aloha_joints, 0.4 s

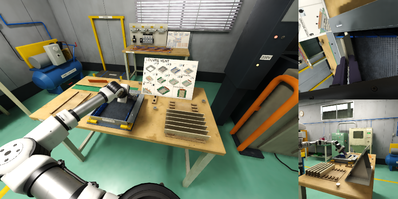R joints -74 93 88 107 109 51 60, 852 143 101, 70 -11 -70, -69 16 -71, 5. Torso joints 548. Base. Head 0 39. Camera 256 0 551, 78 0 -63, 0 -100 0
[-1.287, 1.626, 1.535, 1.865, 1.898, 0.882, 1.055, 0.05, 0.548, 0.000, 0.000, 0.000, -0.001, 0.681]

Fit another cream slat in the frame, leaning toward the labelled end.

[-1.308, 1.590, 1.555, 1.873, 1.890, 0.854, 1.080, 0.00, 0.548, 0.000, 0.000, 0.000, -0.001, 0.681]
